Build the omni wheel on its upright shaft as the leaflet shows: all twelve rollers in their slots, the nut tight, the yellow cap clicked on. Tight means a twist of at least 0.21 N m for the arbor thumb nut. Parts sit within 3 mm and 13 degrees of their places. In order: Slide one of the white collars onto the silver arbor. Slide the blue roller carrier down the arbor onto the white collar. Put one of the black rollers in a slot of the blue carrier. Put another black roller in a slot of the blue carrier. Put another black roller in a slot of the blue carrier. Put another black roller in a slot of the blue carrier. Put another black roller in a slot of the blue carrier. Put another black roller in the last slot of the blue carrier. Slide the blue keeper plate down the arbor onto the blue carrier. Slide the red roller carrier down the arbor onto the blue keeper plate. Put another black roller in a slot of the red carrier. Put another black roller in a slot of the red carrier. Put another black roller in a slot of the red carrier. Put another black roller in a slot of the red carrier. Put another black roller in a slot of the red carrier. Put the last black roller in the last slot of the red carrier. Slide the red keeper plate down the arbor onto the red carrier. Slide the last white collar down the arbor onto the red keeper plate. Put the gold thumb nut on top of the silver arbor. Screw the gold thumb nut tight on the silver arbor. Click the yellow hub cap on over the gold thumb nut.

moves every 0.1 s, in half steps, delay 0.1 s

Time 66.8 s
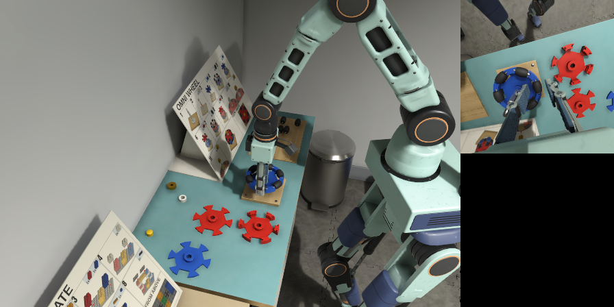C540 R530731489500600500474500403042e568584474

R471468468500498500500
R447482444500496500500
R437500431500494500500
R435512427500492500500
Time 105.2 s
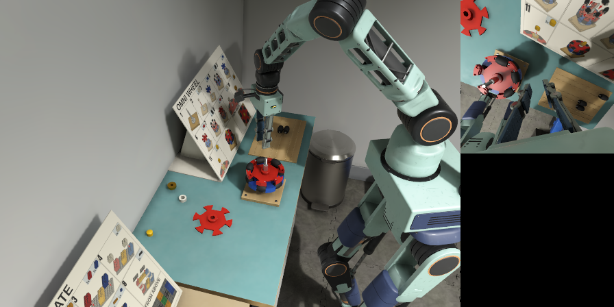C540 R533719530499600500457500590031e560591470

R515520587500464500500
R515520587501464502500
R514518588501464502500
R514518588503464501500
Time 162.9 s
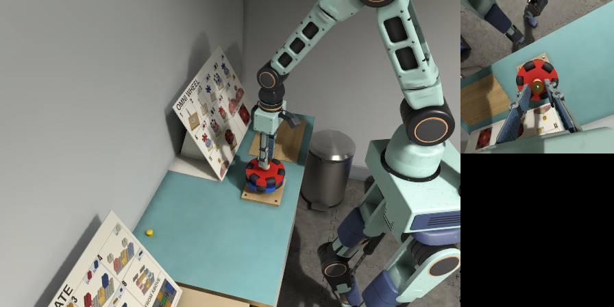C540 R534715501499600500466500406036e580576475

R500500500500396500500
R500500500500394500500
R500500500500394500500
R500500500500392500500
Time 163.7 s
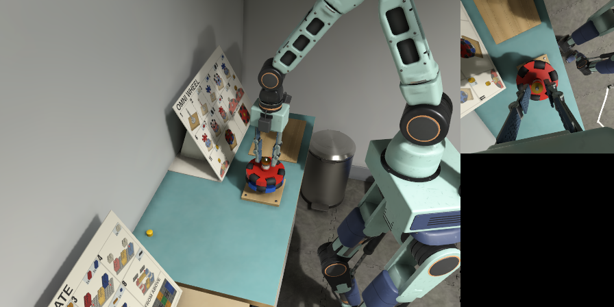C540 R534715501500600500595500470036e584576485

R500500500500394500500
R502500499500394500500
R502500499498394501500
R500500500498396501500
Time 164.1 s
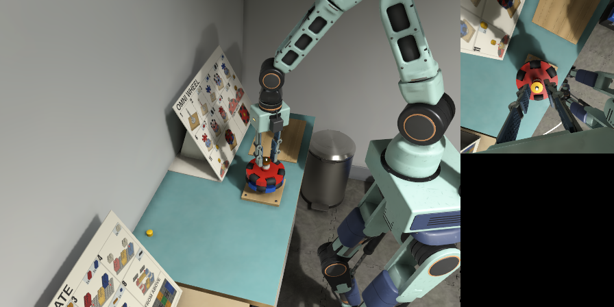C540 R534715501500600500587500550036e586576491

R500502500500398500500
R499500498501408502500
R500500500498426501500e513506532
R500500500500458500500
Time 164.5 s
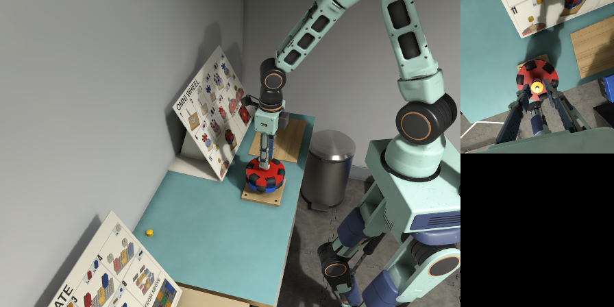C540 R534715501500600500532500595036e588577496

R500500500500486500500
R499500498
hold
hold
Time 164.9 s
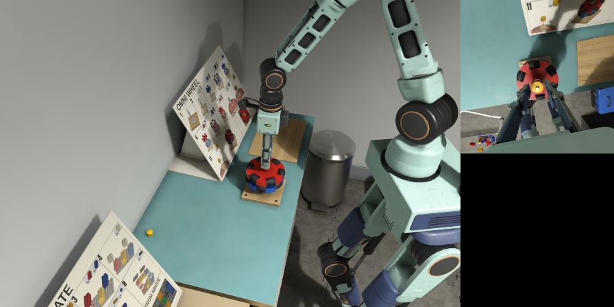C540 R534715501500600500519500598036e589578499

hold
R500500500500500500464
hold
hold
hold
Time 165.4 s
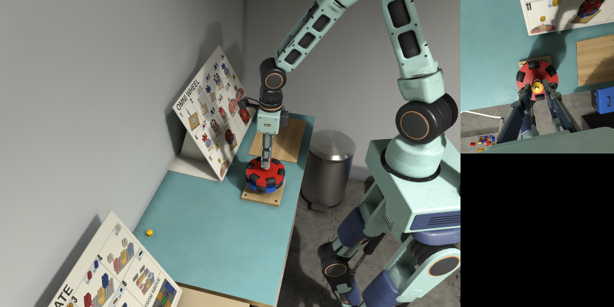C540 R534715502500600500520500598026e589578499

hold
hold
R500500500500518500500e504502507
R500500500500546500500e503500505
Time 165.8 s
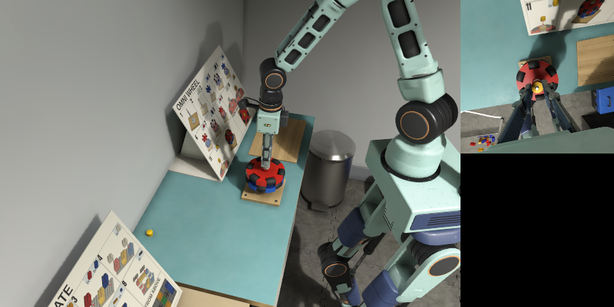C540 R534715502500600500521500598025e589578499

R500500500500574500500
R500500500500594500500
R500500500500604500500
R500500500499608498500
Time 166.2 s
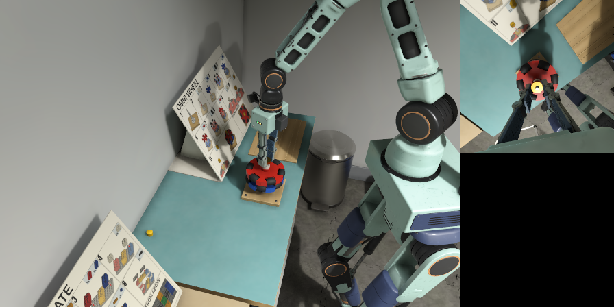C540 R534715501500600500573500569025e588577497

R500500500499606498500
R501500502500604500500
R501500502502606499500
R501500502501606497500
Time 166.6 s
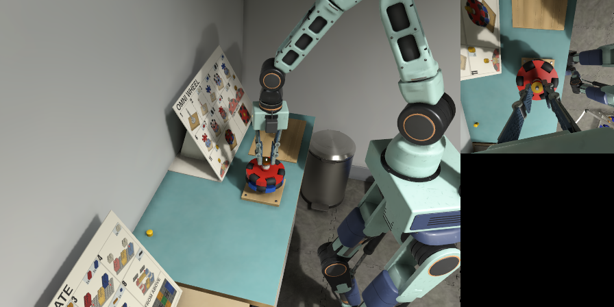C540 R533715501500600500600500495025e586576491

R501500502500606500500
R501500502499606498500
R501500502499606498500
R503500501501608497500
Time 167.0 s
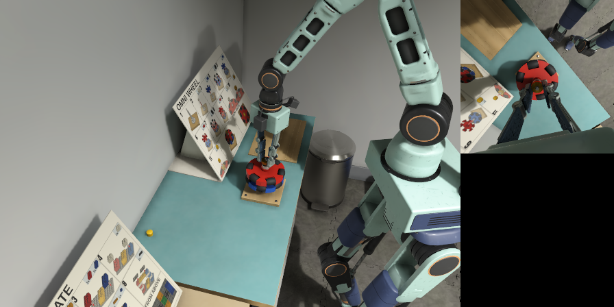C540 R533715501499600499565500424025e584576486

R503500501501606497500
R503500501499606498500
R503500501499606498500
R503500501499606498500
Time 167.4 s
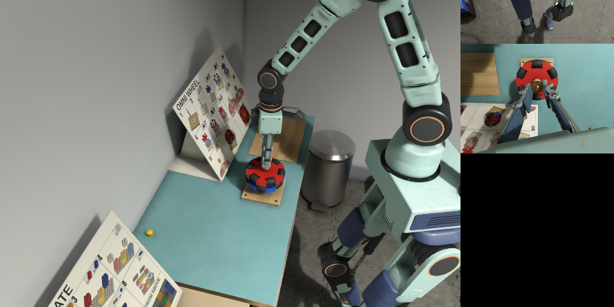C540 R533715501499600500488500401025e582575480

R503500501499606498500
R503500501499606498500
R503500501499606498500
R502500499500606500500
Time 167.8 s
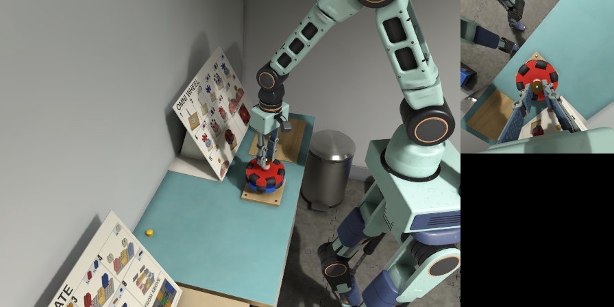C540 R533715501499600500420499440025e580576474

R500500500500606500500
R500500500500604500500
R500500500500606500500
R500500500500606500500
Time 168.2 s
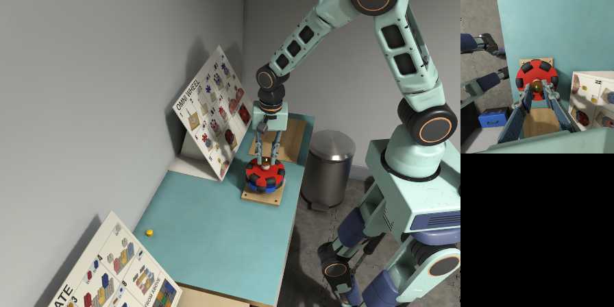C540 R533715501500600500401500516025e577577468

R500500500500606500500
R500500500500606500500
R500500500500606500500
R498500501500606500500
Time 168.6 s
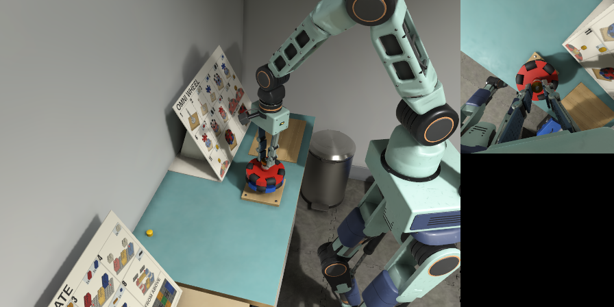C540 R534716501500600500444500583025e574579461

R498500501500606500500
R499500503500606500500
R499500503500606500500
R499500503502606499500
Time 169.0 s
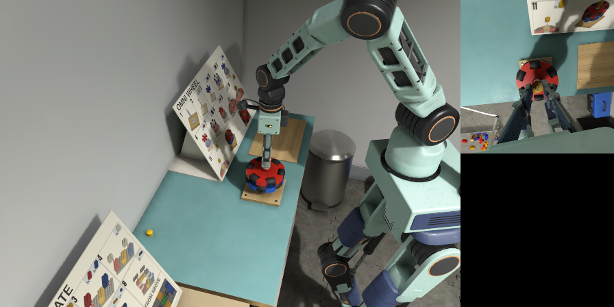C540 R534716501500600500522500598025e571582453

R499500503502598499500
R499500503500586500500e480532451
R499500503501560502500e480534451
R499500503503526501500
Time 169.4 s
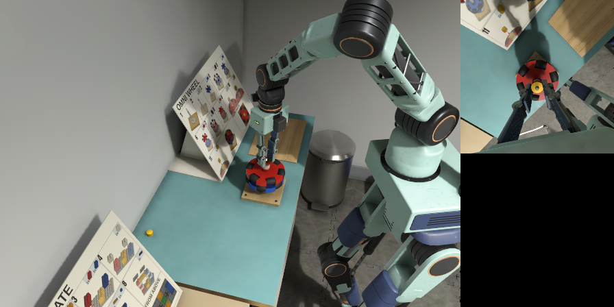C540 R533716501500600499579501561025e567588444

hold
hold
R499500503502498499511
hold
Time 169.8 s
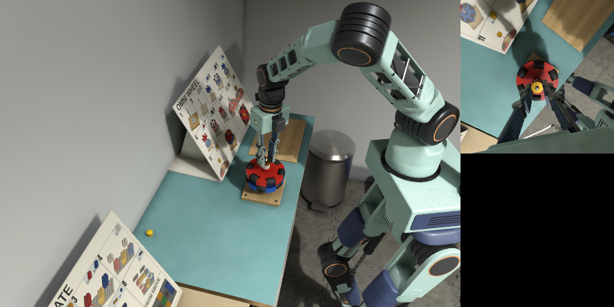C540 R533716501500600500583500555025e566590440

hold
hold
R500500500500494500500
R500500500500468500500
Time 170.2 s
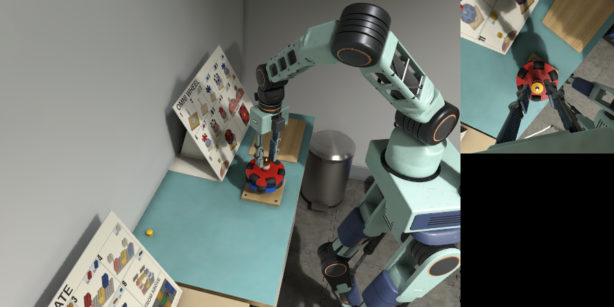C540 R533716501500600500583500556036e566591440

R501500502500440500500
R503500501499414498500
R500500500499400498500
R499500498500396500500
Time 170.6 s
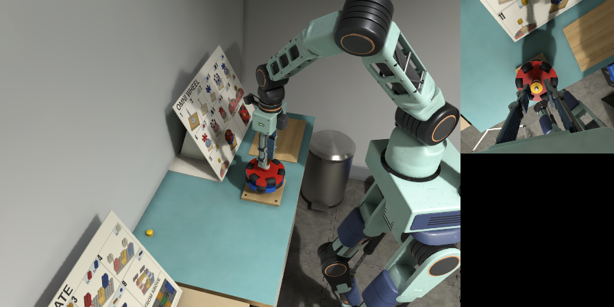C540 R533716501500600500544500590036e567587445

R500500500500394500500
R500498500500394500500
R500498500500392500500
R502500499500394500500
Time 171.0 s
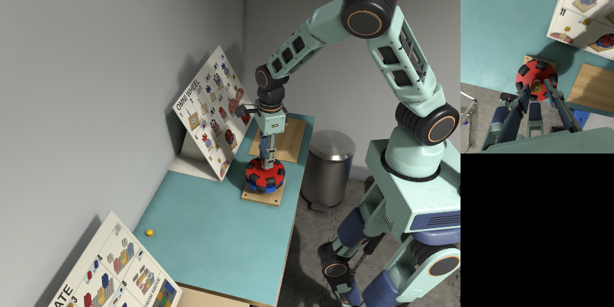C540 R533716501500600500465500594036e571582453

R500500500500396500500
R500500500499394498500
R500500500499394498500
R500500500500394500500
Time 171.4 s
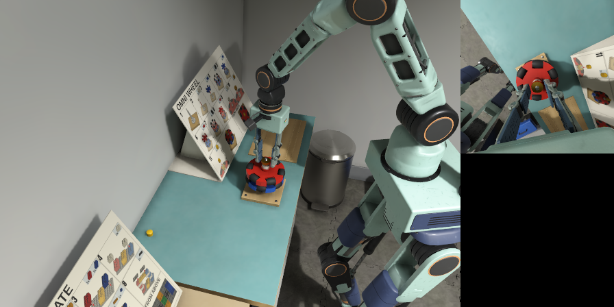C540 R534716501500600500408500539036e575579461

R500500500500394500500
R500498500498394501500
R500500500498394501500
R502500499499394498500
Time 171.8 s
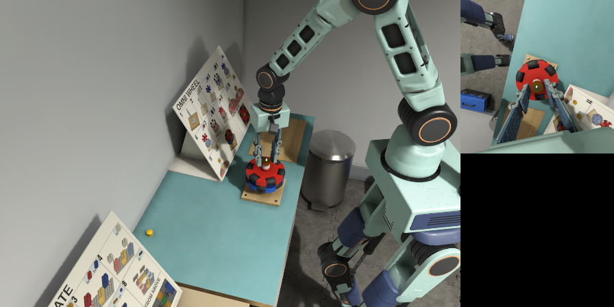C540 R533715501499600500408499460036e578577469

R500500500500394500500
R500500500500394500500
R502500499500394500500
R500500500500396500500
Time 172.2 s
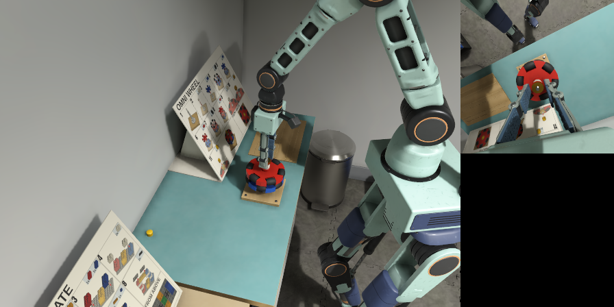C540 R534715501500600500466500406036e580576475

R500500500500394500500
R500500500500394500500
R500500500500392500500
R500500500500394500500
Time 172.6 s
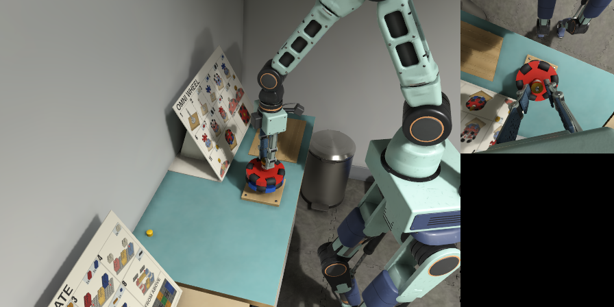C540 R534716501500600500545500411036e582576481

R500500500500394500500
R500500500500392500500
R500500500500394500500
R500500500498394501500
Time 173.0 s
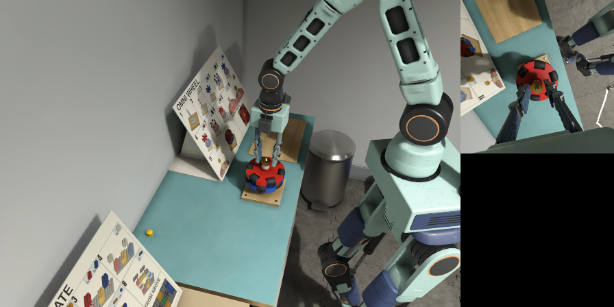C540 R534715501500600500596500472036e584576486

R500500500498394501500e508502521
R500500500500396500500
R499500498500394500500
R500502500500394500500
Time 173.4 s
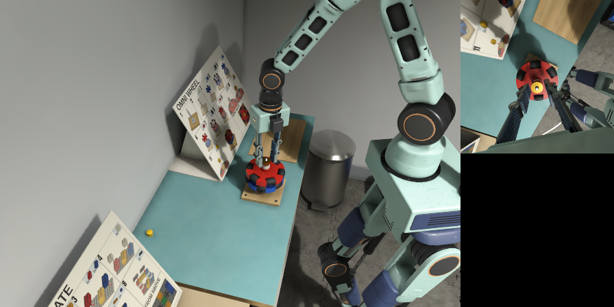C540 R534715501500600500586500550036e586576491

R501500502501398502500
R502500499498408501500
R502500499498426501500e513510537
R498500501500458500500
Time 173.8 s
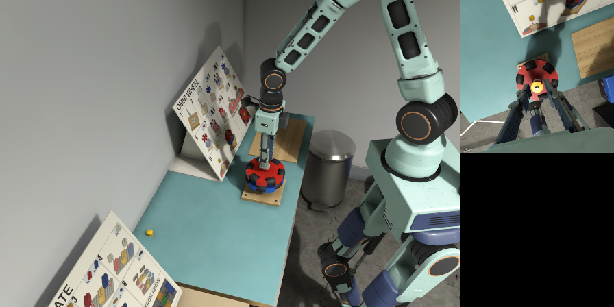C540 R534716501500600500530500595036e588577498

R500500500500486500500
hold
hold
R500500500500500500464
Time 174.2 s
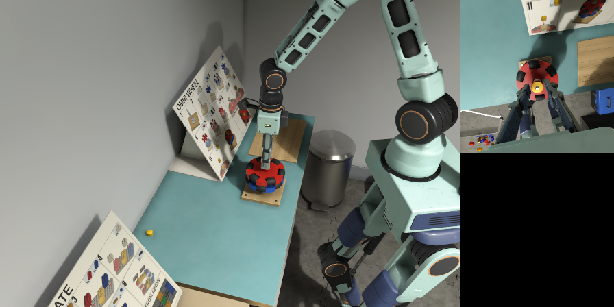C540 R534716501500600500518500598036e589578501

hold
hold
hold
R500500500500506500500
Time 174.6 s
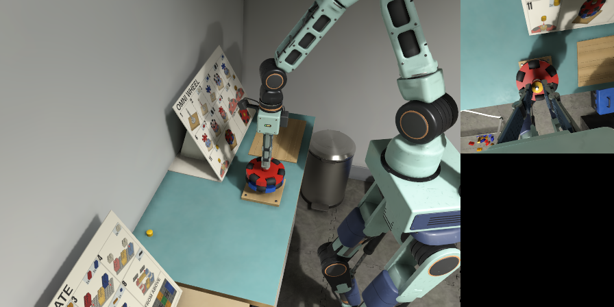C540 R534716502500600500518500598025e589578501

R500500500500532500500e502502508
R500500500500562500500
R500500500500586500500
R500500500500600500500
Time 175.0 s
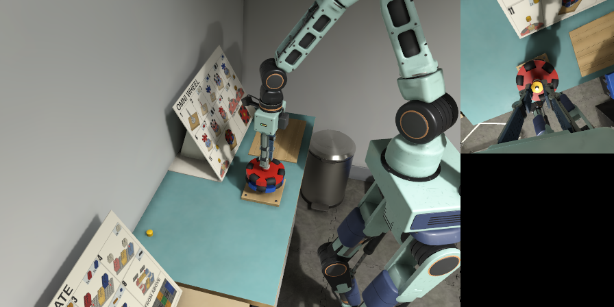C540 R534716501500600500549500587025e589578501

R500500500499604498500
R500500500499606498500
R501500502500608500500
R501500502502606499500
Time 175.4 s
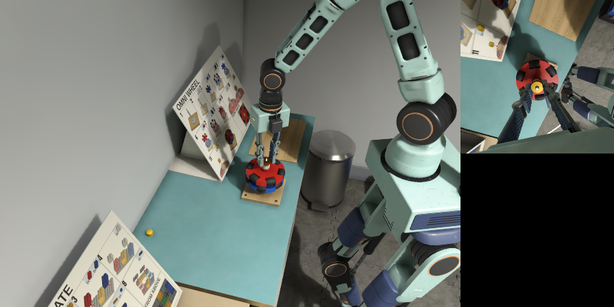C540 R534716501500600500597500526025e587577494

R501500502501606497500
R501500502499606498500
R501500502501606497500
R501500502501606497500
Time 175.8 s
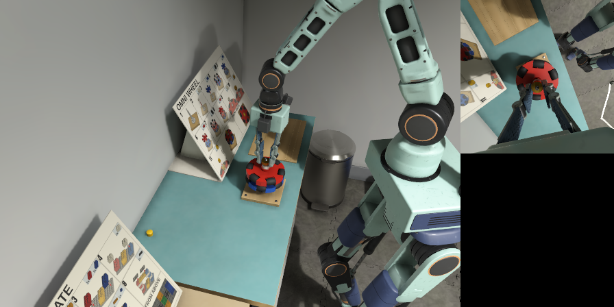C540 R533716501499600499585500447025e585576488

R503500501501606497500
R503500501501606497500
R503500501499606498500
R503500501499606498500
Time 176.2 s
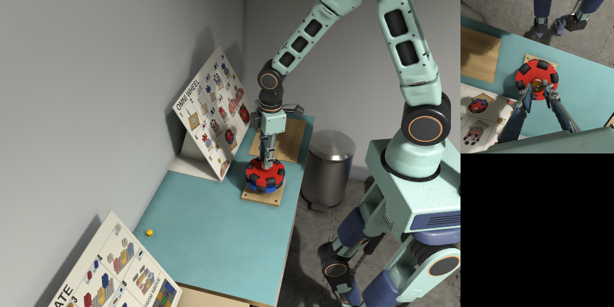C540 R533716501499600500520500402025e583575482

R503500501499606498500
R503500501499606498500
R503500501499608498500
R503500501499606498500
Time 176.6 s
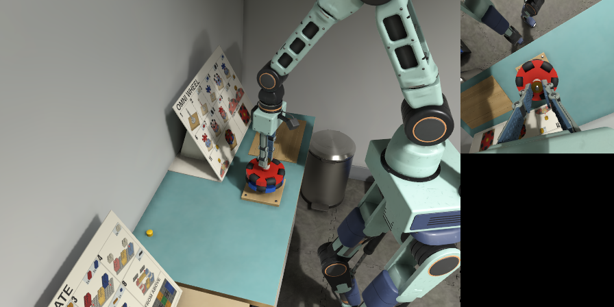C540 R533716501499600500443500418025e580576477

R503500501499606498500
R502500499500606500500
R502500499500606500500
R502500499500606500500
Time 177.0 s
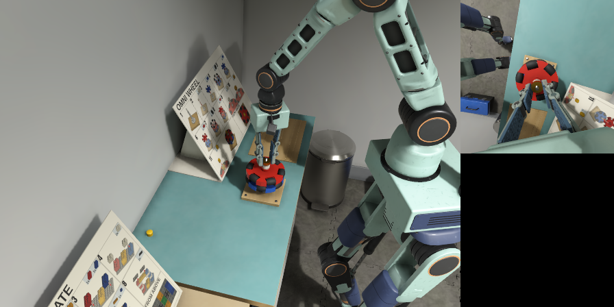C540 R533716501500600500401500485025e578577471

R500500500500606500500
R500500500500606500500
R500500500500608500500
R500500500500606500500
